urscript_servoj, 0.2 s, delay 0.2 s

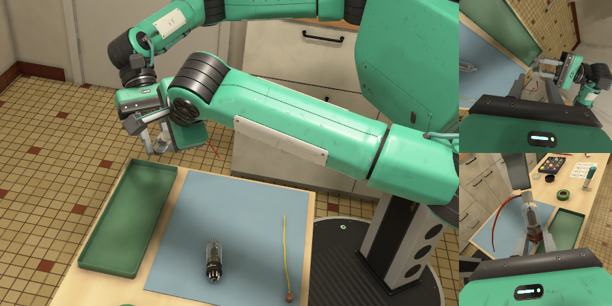R joints 77 35 -75 82 -60 59 -54, 682 -45 148, 0 82 -57, 100 -1 -1, 29. L joints 102 27 -95 78 -56 66 -133, 681 13 225, -1 -58 -81, 0 -81 58, 45. Torso joints 598. Camera 917 653 755, -38 -67 -64, -90 43 8
servoj([1.3477, 0.6060, -1.3017, 1.4308, -1.0395, 1.0277, -0.9443]) # right
rq_move(189) # right
servoj([1.7732, 0.4635, -1.6507, 1.3639, -0.9854, 1.1442, -2.3250]) # left
rq_move(151) # left
set_torso([0.598])

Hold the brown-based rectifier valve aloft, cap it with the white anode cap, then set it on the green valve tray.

servoj([1.3764, 0.6067, -1.3275, 1.4384, -1.0604, 1.0405, -0.8859]) # right
rq_move(255) # right
servoj([1.9259, 0.5073, -1.7338, 1.4233, -1.0212, 1.3367, -2.2703]) # left
